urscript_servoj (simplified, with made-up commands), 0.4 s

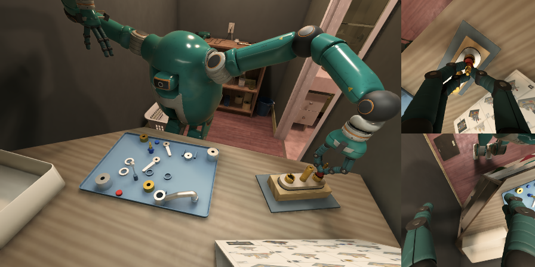R joints 114 88 -46 126 133 -111 -14, 291 -241 310, 0 0 -100, 0 100 0, 126, tips 0 -75 146, 12 74 147, -12 74 147. L joints 63 128 -83 75 -52 77 29, 210 726 130, -6 -3 -100, 34 94 -5, 0, tips 0 10 146, 12 -11 147, -12 -3 145. Torso joints 446. Base. Camera 753 580 545, -67 -39 -63, -55 83 7
right: servoj([1.9866, 1.5438, -0.8074, 2.1976, 2.3149, -1.9351, -0.2412])
right: rq_move(0)
right: set_thumb([0.000, -0.075, 0.146])
right: set_index([0.012, 0.074, 0.147])
right: set_middle([-0.012, 0.074, 0.147])
left: servoj([1.1019, 2.2279, -1.4419, 1.3086, -0.9148, 1.3386, 0.5141])
left: rq_move(255)
left: set_thumb([0.000, 0.010, 0.146])
left: set_index([0.012, -0.011, 0.147])
left: set_middle([-0.012, -0.003, 0.145])
set_torso([0.446])
set_base([0.000, 0.000, 0.0000])

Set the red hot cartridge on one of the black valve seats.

right: servoj([1.9871, 1.5429, -0.8076, 2.1973, 2.3147, -1.9352, -0.2405])
left: servoj([1.0998, 2.2214, -1.4473, 1.3078, -0.9123, 1.3298, 0.5138])
left: rq_move(254)
left: set_thumb([0.000, 0.006, 0.144])
left: set_index([0.012, -0.004, 0.145])
